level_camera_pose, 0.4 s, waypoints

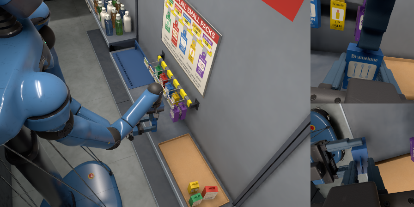R 37 1053 800, 0 100 0, 96 0 27, 22. L 32 1104 801, 96 0 27, 27 0 -96, 56. Base. Camera 1988, 3 76 65, 100 -4 0
R509763450500600500596500527022 L508776450596500527527500404056 B500500500

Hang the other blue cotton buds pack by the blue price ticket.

R514756441500600500598500522022 L508775452596500528528500404053
